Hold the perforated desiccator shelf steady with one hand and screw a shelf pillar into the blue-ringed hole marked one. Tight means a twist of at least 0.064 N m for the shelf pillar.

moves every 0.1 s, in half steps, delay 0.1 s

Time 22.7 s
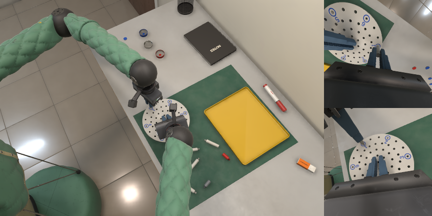C564 R488732351477570568595500532008e476649197 L474726363500600501445499584011e381694445

L498500501500614500500e500500500
L498500501500614500500
L498500501500616500500
L498500501500604500500
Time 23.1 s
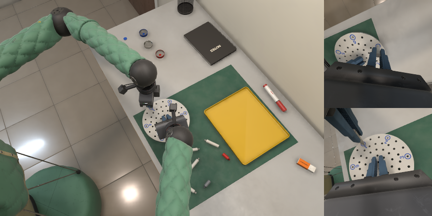C564 R488732351477570568595500532008e476649197 L474726363500600500528500596011e381693445

L498500501500564500500e500502500
L498500501500526500500
hold
hold
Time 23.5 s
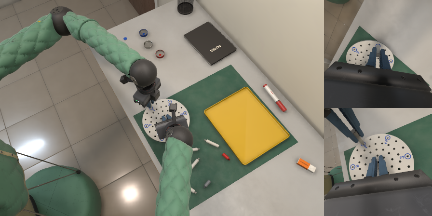C564 R488732351477570568595500532008e476649197 L474726363500600500554500584011e381692446

L498498501500500500500
hold
hold
hold
L498498501500500500500
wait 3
L498498501500500500510
L498498501500500500508
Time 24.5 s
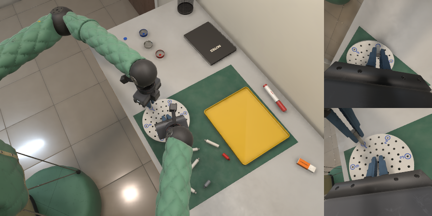C564 R488732351477570568595500532008e476649197 L474726363500600500555500584011e381692446

hold
hold
hold
L496496501499474498500
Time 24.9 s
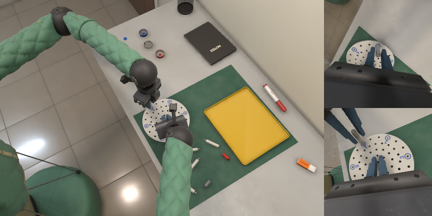C564 R488732351477570568595500532008e476649197 L474726363500600500555500584019e381692445

L496498501499436498500
L496500501500414500500
L497500499500400500500e506510493
L497498499500392500500
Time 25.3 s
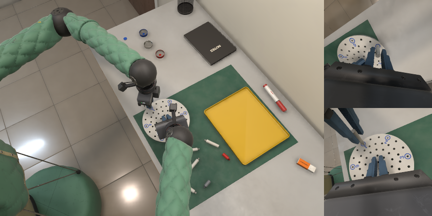C564 R488732351477570568595500532008e476649197 L473726363500600500510500599019e381693446

L498496501500386500500
L498498501500388500500e508506493
L498496501500386500500
L496496501500386500500
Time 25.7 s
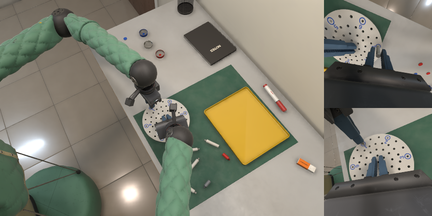C564 R488732351477570568595500532008e476649197 L474726363500600500434500575019e381694445

R496506501 L496498501500386500500
L498498501500388500500
L498496501500390500500e506508493
R496508500 L498498501500386500500
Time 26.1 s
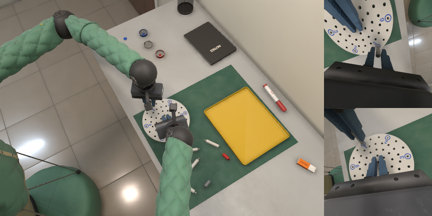C564 R488732351477570567595500532008e476649197 L474726363500600500400500501019e381696445

L496496501500384500500
L496498501500384500500
L498498501500388500500e506510493
L497498499500388500500
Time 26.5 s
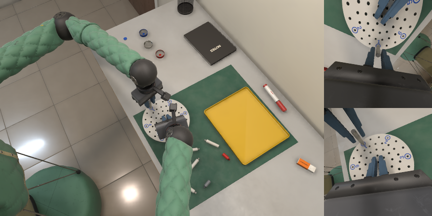C564 R488732351477570568595500532008e476649197 L473726363500600500441500419019e382698444

L497496499500388500500
L498498501500388500500
L498498501500388500500e504512494
L498496501500386500500
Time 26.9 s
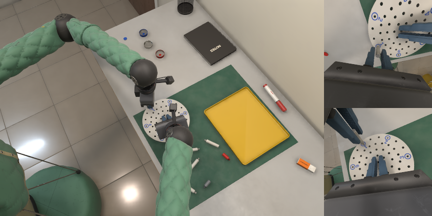C564 R488732351477570568595500532008e476649197 L473726363500600500510500401019e382700444

L498496501500386500500
L497498499500386500500
L497498499500388500500e504512494
L498498501500388500500
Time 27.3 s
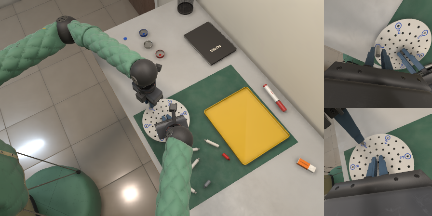C564 R488732351477570568595500532008e476649197 L474726362499600499586500449019e382703443

L498496501502386499500
L498496501502388499500
L498496501499390498481
L496498501499424498500
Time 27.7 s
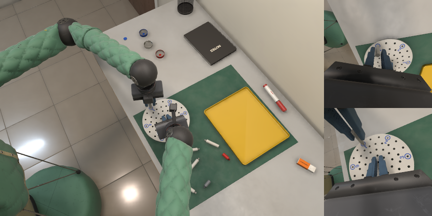C564 R488732351477570568595500532008e476649197 L474726363500600500595500531013e383706442

L496498501500470500500
hold
L498498501500504500500
L498498501500538500500e504490499
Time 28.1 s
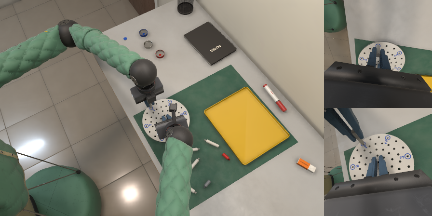C564 R488732351477570568595500532008e476649197 L474726363500600500590500543011e383707442

L498498501500582500500
L498498501500606500500
L498498501500612500500
L498498501500614500500e504488499
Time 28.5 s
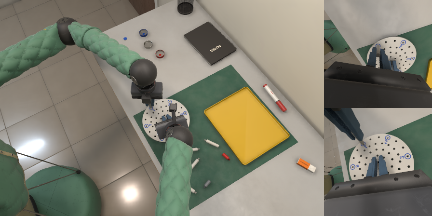C564 R488732351477570568595500532008e476649197 L473726363500600499597500475011e382704443

L498500501500616500500
L498500501500612500500
L498498501500612500500
L498500501500612500500e504488499
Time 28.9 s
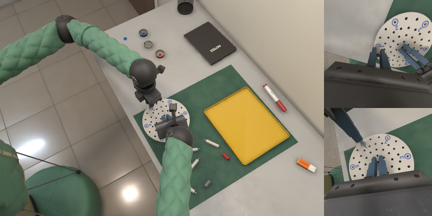C564 R488732351477570568595500532008e476649197 L473726363499600500545500411011e382701444

L498500501500612500500
L498500501500614500500
L498500501500612500500
L498500501500612500500
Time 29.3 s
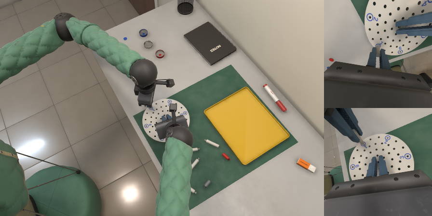C564 R488732351477570568595500532008e476649197 L473726363499600500464500407011e382699444

L498500501500612500500e502492499
L498500501500614500500
L498500501500612500500
L498500501500614500500
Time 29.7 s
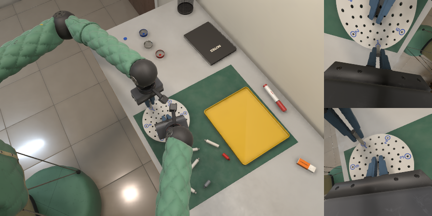C564 R488732351477570568595500532008e476649197 L473726363499600500411500454011e382697444

L498500501500612500500e502494499
L498500501500610500500
L498500501500612500500
L498500501500614500500
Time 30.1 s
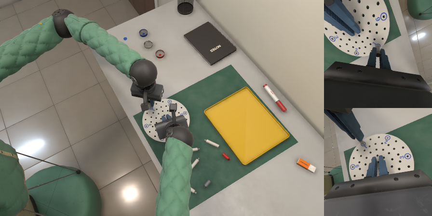C564 R488732351477570568595500532008e476649197 L473726363500600501406500534011e382695445

L498500501500614500500e500500500
L498500501500612500500
L498500501500616500500
L498500501500612500500e500500500
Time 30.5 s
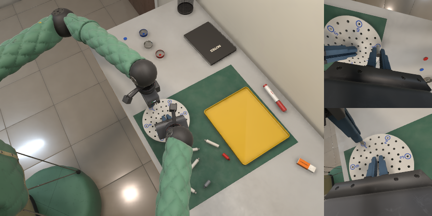C564 R488732351477570568595500532008e476649197 L474726363500600500464500593011e381694445

L498500501500612500500
L498500501500614500500
L498500501500588500500
L496500501500542500500
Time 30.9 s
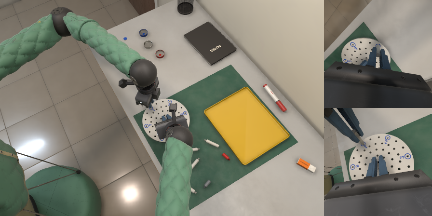C564 R488732351477570568595500532008e476649197 L474726363500600500548500588011e381693445

L496500501500512500500
hold
hold
L498500501500498500510
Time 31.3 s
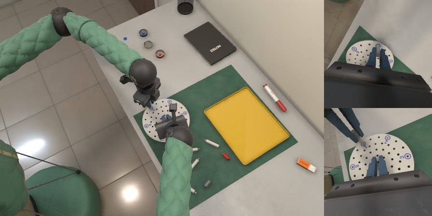C564 R488732351477570568595500532008e476649197 L474726363501600500553500585011e381693446

L498500501500498500508
hold
hold
L496496501500474500500e505496496
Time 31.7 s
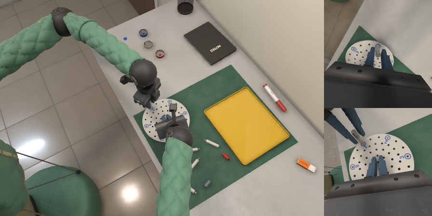C564 R488732351477570568595500532008e476649197 L474726363500600500552500585019e381693446

L496496501500430500500
L498496501500400500500
L497496499500388500500
L498498501500388500500
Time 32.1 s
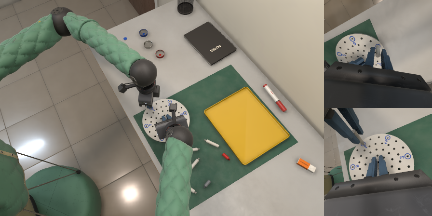C564 R488732351477570568595500532008e476649197 L474726363500600500501500600019e381693446

L498498501500388500500e503508497
L498498501500386500500
L496496501502386499500
L496498501500388500500
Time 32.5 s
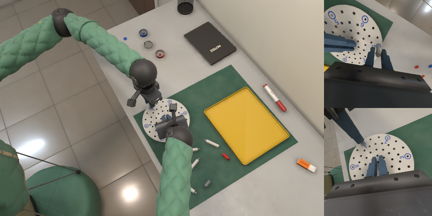C564 R488732351477570568595500532008e476649197 L474726363500600500427500568019e381694445

L498498501500388500500e506510493
L498498501500388500500
L497496499500386500500
L497498499500386500500
